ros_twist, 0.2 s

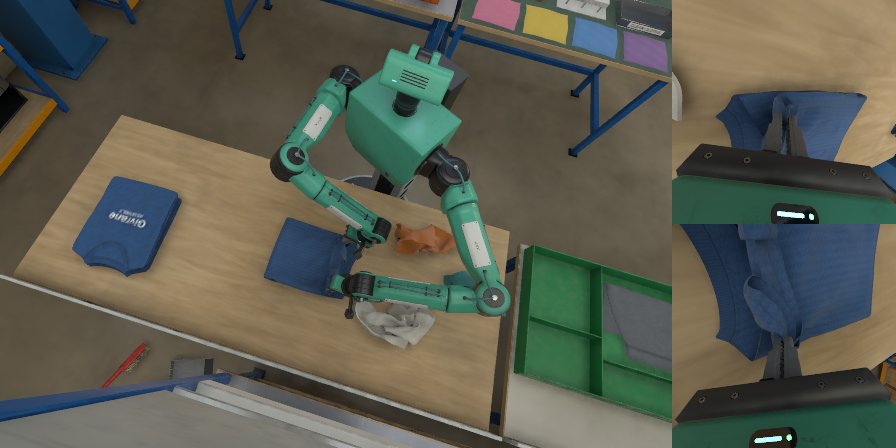R 385 129 871, 23 -40 -89, 44 -77 46, 2. L 557 225 874, 23 -39 -89, 44 -77 46, 7. Base. Camera 786 351 2123, -31 -22 -93, -72 69 8

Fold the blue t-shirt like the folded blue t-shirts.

right_twist: {linear: {x: -0.006, y: 0.013, z: -0.059}, angular: {x: -0.06, y: -0.01, z: -0.01}}
right_gripper: {position: 0.005}
left_twist: {linear: {x: -0.010, y: 0.012, z: -0.061}, angular: {x: -0.05, y: -0.05, z: 0.00}}
left_gripper: {position: 0.005}
cmd_vel: {linear: {x: 0.000, y: 0.000}, angular: {z: 0.00}}
